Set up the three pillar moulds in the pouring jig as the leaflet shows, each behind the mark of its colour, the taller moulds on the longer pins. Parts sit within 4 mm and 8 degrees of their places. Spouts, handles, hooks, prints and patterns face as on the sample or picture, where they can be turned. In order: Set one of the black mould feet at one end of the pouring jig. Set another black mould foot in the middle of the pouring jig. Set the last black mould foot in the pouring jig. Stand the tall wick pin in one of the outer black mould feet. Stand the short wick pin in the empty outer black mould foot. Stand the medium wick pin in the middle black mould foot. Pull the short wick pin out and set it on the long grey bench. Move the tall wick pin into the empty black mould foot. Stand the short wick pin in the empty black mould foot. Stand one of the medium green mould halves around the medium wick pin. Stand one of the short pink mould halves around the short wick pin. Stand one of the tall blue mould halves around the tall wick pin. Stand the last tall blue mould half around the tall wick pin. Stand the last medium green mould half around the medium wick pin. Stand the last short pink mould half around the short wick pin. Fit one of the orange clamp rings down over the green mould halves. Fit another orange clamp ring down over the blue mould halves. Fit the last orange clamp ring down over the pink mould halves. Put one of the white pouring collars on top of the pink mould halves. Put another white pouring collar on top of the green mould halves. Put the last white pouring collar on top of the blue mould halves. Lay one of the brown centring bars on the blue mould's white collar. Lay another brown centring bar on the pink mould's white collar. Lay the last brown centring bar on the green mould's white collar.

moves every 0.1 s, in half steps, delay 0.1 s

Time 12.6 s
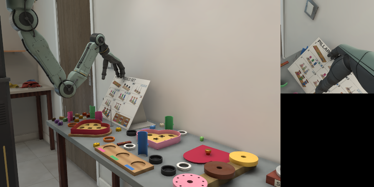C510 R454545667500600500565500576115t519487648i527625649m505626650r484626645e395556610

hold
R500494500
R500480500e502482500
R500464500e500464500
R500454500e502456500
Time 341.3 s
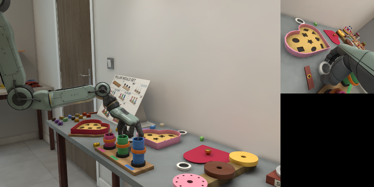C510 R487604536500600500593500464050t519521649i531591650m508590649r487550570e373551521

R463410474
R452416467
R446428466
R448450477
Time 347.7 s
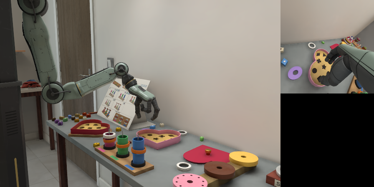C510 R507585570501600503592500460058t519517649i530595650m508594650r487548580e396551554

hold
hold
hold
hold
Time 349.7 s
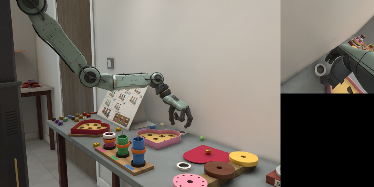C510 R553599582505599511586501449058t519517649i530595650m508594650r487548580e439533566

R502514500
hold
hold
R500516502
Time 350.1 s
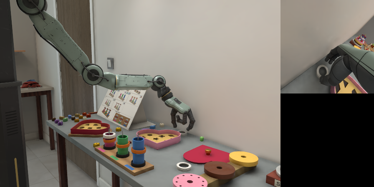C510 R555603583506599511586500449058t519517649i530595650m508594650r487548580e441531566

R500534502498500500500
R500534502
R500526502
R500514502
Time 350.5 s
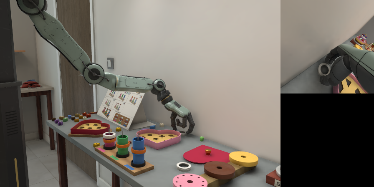C510 R555608583506599510586500449058t519517649i530595650m508594650r487548580e443530567

R498504500
hold
hold
Rt500502500i500498500m500498500
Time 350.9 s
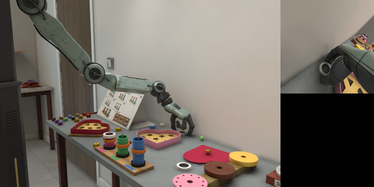C510 R555610583506599510586500449058t519517649i530595650m508594650r487548580e443530567

Rt500505500i500495500m500495500
hold
Rt500505500i500495500m500495500
Rt500502500i500499500m500499500
Rt501506499i500498499m500498499r500500498
Rt501507499i500498499r500500496
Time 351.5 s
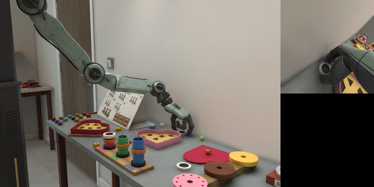C510 R555610583506599510586500449051t519520649i530590650m508590650r487548580e443530567

Rt501508499i500496499m500496499
Rr500500496
Rr500500497
Rr500500497
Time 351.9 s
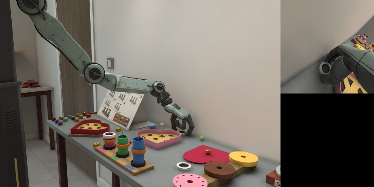C510 R555610583506599510586500449050t519521649i531590650m508590649r487548576e443530567

R500496500r500500497
R500480500
R498464498r500501497
R487454485
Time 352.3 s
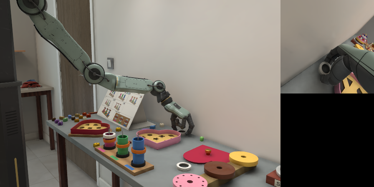C510 R555608583507599510586500449050t519521649i531590650m508590650r487549572e442530567

R471450471500498500500
R459452461500496500500r500502499
R449460452500496500500
R442468445500496502500
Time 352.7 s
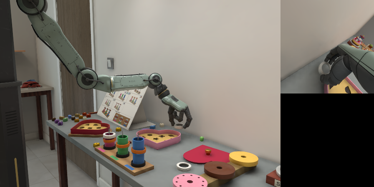C510 R550597577507599510586499450050t519521649i531590650m508590650r487550570e433537563

R436474435500496502500
R429476430500496500500
R425478429500494500500
R425478427500494502500
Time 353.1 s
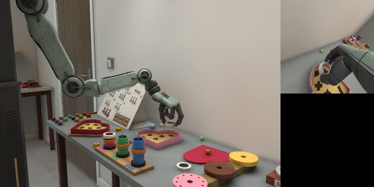C510 R536591563507599510588499452050t519521649i531590650m508590650r487551569e418545556

R427480427500496502500
R427480429500496502500
R427480429500496502500
R427480427500496502500
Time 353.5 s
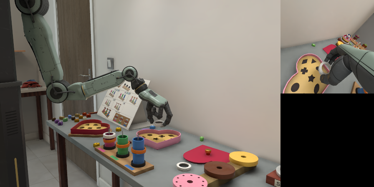C510 R520586547506599511590499456050t519521649i531590650m508590650r487551569e403550550

R427480427500496502500
R427480429500496502500
R427478429500496502500
R427478427500496502500
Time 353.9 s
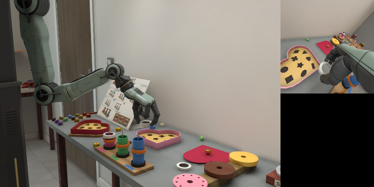C510 R504581531506599511591499459050t519521649i531590650m508590650r487551569e390552549

R429480428500496502500
R432482435500496502500
R444484445500496502500
R458496456
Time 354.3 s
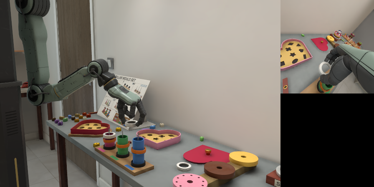C510 R488576516505599511593499462050t519521649i531590650m508590650r487551569e383552550

R472520469500498502500
R481536482
R489540492
R496534497
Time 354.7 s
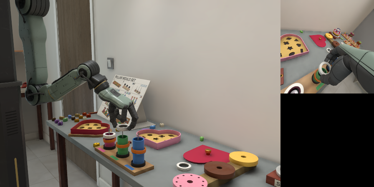C510 R481579508504599512593500464050t519521649i531590650m508590650r487551569e380552551

R500518500
hold
hold
R500508500
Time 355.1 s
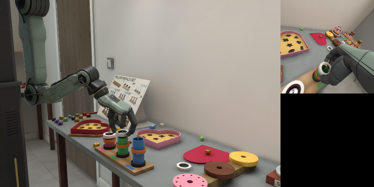C510 R481584508504599511593500464050t519521649i531590650m508590650r487551569e379552552

R498514500498500498500
R498514500
R500514500
R502512500
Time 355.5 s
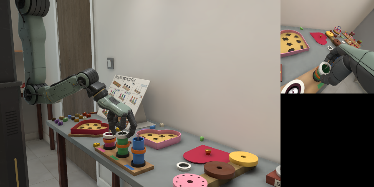C510 R480586508505599511593499464050t519521649i531590650m508590650r487551569e377552553

R500510500
R500506500
hold
hold
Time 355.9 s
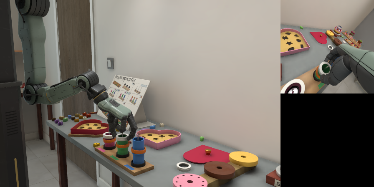C510 R481588508505599511593499464050t519521649i531590650m508590650r487551569e377552553

Rt500505499i499497500m500497499
Rt500502500i500499500m500499500
Rt500499500i500501500m500501500
hold
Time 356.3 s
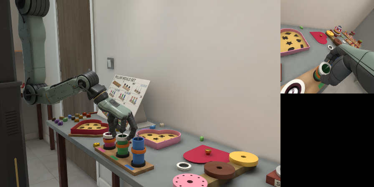C510 R481588508505599511593499464052t519520649i531591650m508591650r487551569e377552553

Rt500499500i500501500m500501500
Ri500501500m500501500
Rt500498500i500502500m500502500
Ri500502500m500502500
Rr500499502
Ri500501500r500498506
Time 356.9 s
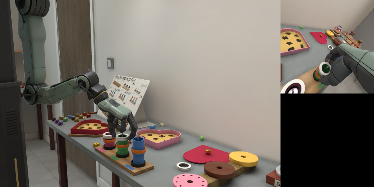C510 R481588508505599511593499464056t519518649i531593650m508594650r487551569e377552553

Rr500499506
Ri500501500r500499506
Rr500499505
hold
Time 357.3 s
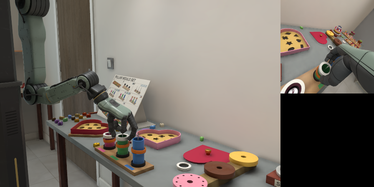C510 R481588508505599511593499464057t519518649i531594650m508594650r487549576e377552553

hold
R500484500t500498500i500503500m500503500r500500501
R504466501
R521450507t500498500i500502500
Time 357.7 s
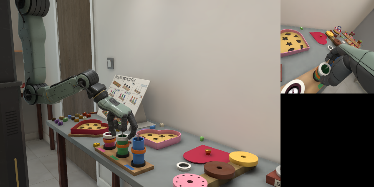C510 R481586508505599511593499464059t519517649i531595650m508595650r487549579e377552553

R540444513500500502500
R556446516498500502500
R565454514498500502500
R574472499497498504500
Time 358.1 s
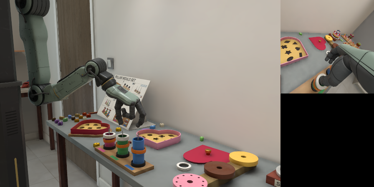C510 R490574511505599509593499464062t519516649i531596650m508597650r487549579e385552548

R582494480
R585516467498500502500
R585532457496500501500
R580540451494500499500
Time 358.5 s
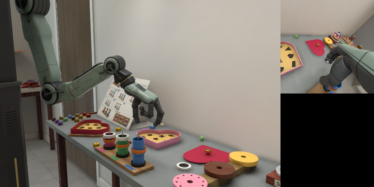C510 R508575506502600507593501465062t519516649i531596650m508597650r487549579e402550541

R576546449494500499500
R572550448
R572550448496502499500
R568550449494502501500
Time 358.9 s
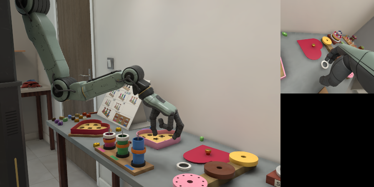C510 R526585495501600505594501465062t519516649i531596650m508597650r487549579e417545534

R563548452
R551550460496500499500
R537552469496500499500
R520550482
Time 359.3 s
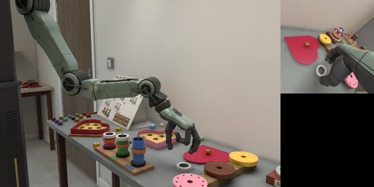C510 R539596486499600502593502465062t519516649i531596650m508597650r487549579e431537528

R508542491496500497500
R500526498
R498510500
R498502500
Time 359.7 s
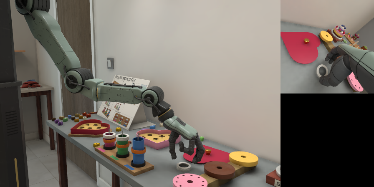C510 R542603484500600501594501465062t519516649i531596650m508597650r487549579e434534526

hold
hold
R498514500
R498528500
R498532500
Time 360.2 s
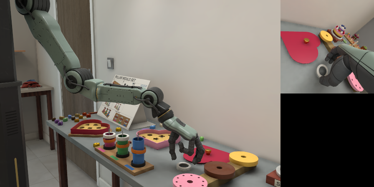C510 R541604484500600500594500465062t519516649i531596650m508597650r487549579e434534526

R500528500
R500516500498502500500
R500504500
hold
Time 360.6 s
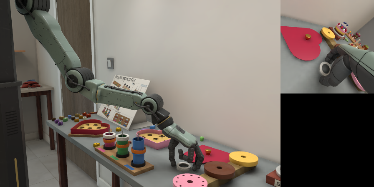C510 R541610484500600500593500464062t519516649i531596650m508597650r487549579e435533525

hold
Rt500504500i500497500m500497500
Rt500506500i500494500m500494500
Ri500495500m500491500
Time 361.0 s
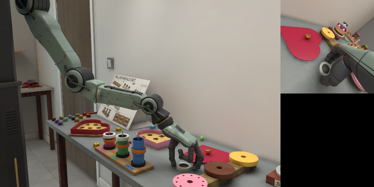C510 R541610484500600500593500464059t519517649i531595650m508595650r487549579e435533526

Rt500504500i500495500m500495500
Rt500499500i500495500m500501500
Rm500501500
Rt500503499i499500500m500498499
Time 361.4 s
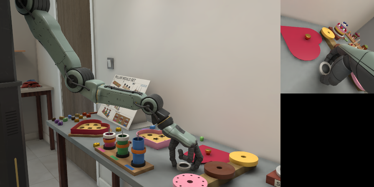C510 R541610484500600500593500464052t519519649i531590650m508591650r487549579e435533526

Rt501509499i499500500m500495499r500500497
Rr500500496
Ri500497500
Rr500500497
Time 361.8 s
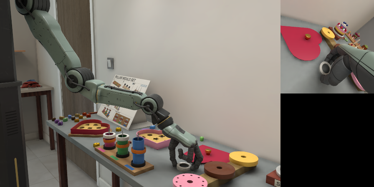C510 R541610484500600500593500464050t520521649i530591650m508590650r487549576e435533526

Rt500506499r500500497
Rr500500497
R500494500i500497499r500500497
R500476500
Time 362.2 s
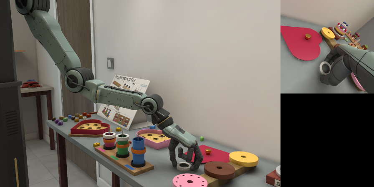C510 R541610484500600500593500464050t519521648i531590650m508590650r487549573e435533526

R494454499r500501498
R481434494
R465422491
R452418486r500501498
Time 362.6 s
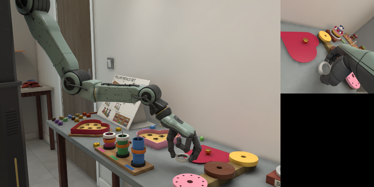C510 R538598483500600499593500464050t519521648i531590650m508590650r487550571e432536527

R442420484
R434424482
R430428485
R422436492
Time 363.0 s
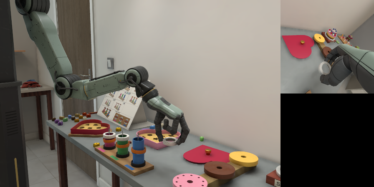C510 R525581479501600499593499464050t519521648i531590650m508590650r487550569e422541527

R418446503502498502500
R417462517
R422478529
R438494534
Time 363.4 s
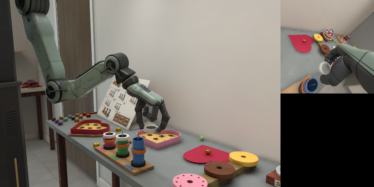C510 R507570481501600499593499464050t519521648i531590650m508590650r487550569e412546530

R453508529
R467526520
R479538512
R491540504
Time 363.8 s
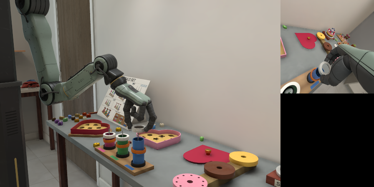C510 R497573486500600500593500464050t519521648i531590650m508590650r487550569e402549536

R498530502
R500516502
hold
hold
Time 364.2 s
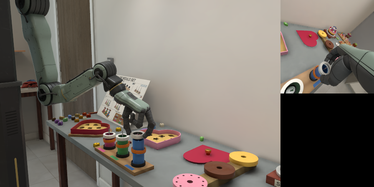C510 R497579487500600500593500464050t519521648i531590650m508590650r487550569e399550538

hold
R500508498500500498500
R500518498
R500522500
R500516502
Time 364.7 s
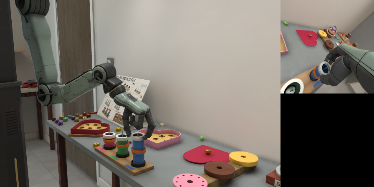C510 R497581486500600500593500464050t519521648i531590650m508590650r487550569e399550538

R500510500
hold
hold
hold
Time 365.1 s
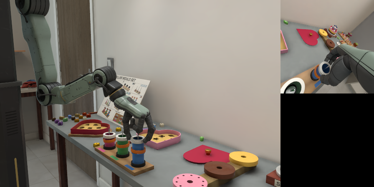C510 R497583486501600500593500464050t519521648i531590650m508590650r487550569e398550539

Rt500503500i500499500m500498500
Rt501500500i500499500m500499500
Rt500499500i500501500m500501500
hold
Rt500499500i500502500m500502500
Ri500502500
Rt500496500i500504500m500504500
Rt500497500m500504500r500499503
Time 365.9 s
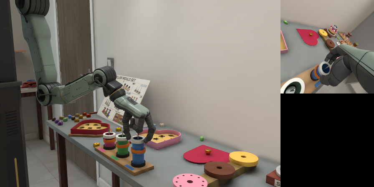C510 R497583486501600500593499464055t520519649i531593650m508592650r487550569e398550539

Rr500499506
Rr500499507
Rr500499507
Rr500499505
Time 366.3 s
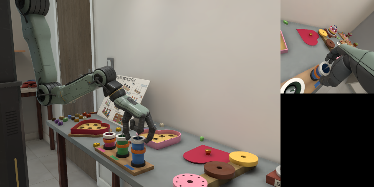C510 R497583486501600500593499464061t520516649i531595650m508596650r487549575e398550539

hold
Rr500500502
hold
R500494502
R500484502
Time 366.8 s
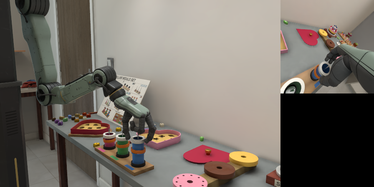C510 R497583486501600500593500464061t520516649i531595650m508596650r487548580e398550539

R500478500
R500478498
R500482500
hold
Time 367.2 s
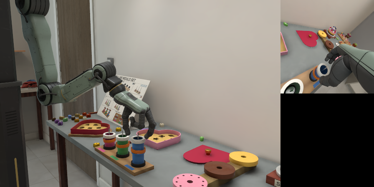C510 R497579486501600500593499464061t520516649i531595650m508596650r487548580e399550538

hold
hold
Ri499502500m500499500
Rt500493501i497509502m499489496
Rt500483501i494520501m498469477
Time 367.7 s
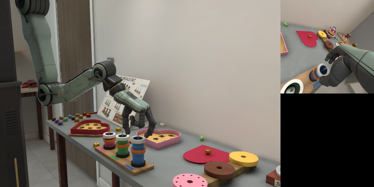C510 R497578487501600500593499464061t520516649i530596650m508595650r487548580e399550538

Rt500478500i493521500m499461455
Rt500480499i493519498m500470449
Rt500486498i494511497m501487464
hold
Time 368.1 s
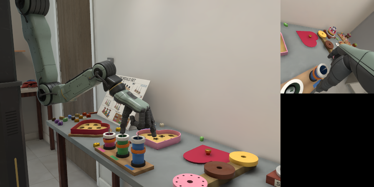C510 R497578487501600500593499464078t519491649i522622650m507554600r487548580e399550538

Rm501500494
hold
R500494500t500504501i500497500
R500484500t500508501i500494500
